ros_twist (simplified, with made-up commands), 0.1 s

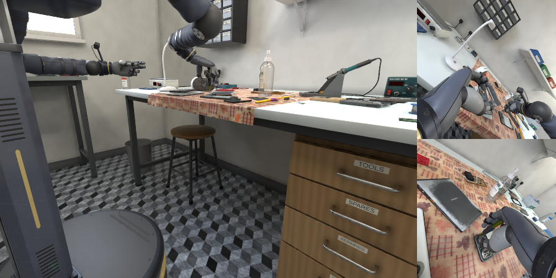R 586 -105 816, 15 -11 -98, 69 -70 18, 23, tips 15 28 124, 24 66 125, 6 66 125, -10 40 66, -22 39 59. L 470 231 905, 29 -96 0, -96 -29 0, 35, tips 15 -22 124, 24 -72 125, 6 -72 125, -10 -40 66, -22 -39 59. Base. Camera -222 -693 856, 77 56 -29, 59 -81 0

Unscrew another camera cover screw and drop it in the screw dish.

right_twist: {linear: {x: 0.000, y: 0.000, z: 0.000}, angular: {x: 0.00, y: 0.00, z: 0.00}}
right_gripper: {position: 0.023}
right_thumb: {thumb_x: 0.000, thumb_y: 0.000, thumb_z: 0.000}
right_index: {index_x: 0.000, index_y: 0.000, index_z: 0.000}
right_middle: {middle_x: 0.000, middle_y: 0.000, middle_z: 0.000}
right_ring: {ring_x: 0.000, ring_y: 0.000, ring_z: 0.000}
right_little: {little_x: 0.000, little_y: 0.000, little_z: 0.000}
left_twist: {linear: {x: 0.000, y: 0.000, z: 0.000}, angular: {x: 0.00, y: 0.00, z: 0.00}}
left_gripper: {position: 0.035}
left_thumb: {thumb_x: 0.000, thumb_y: 0.000, thumb_z: 0.000}
left_index: {index_x: 0.000, index_y: 0.000, index_z: 0.000}
left_middle: {middle_x: 0.000, middle_y: 0.000, middle_z: 0.000}
left_ring: {ring_x: 0.000, ring_y: 0.000, ring_z: 0.000}
left_little: {little_x: 0.000, little_y: 0.000, little_z: 0.000}
cmd_vel: {linear: {x: 0.000, y: 0.000}, angular: {z: 0.00}}
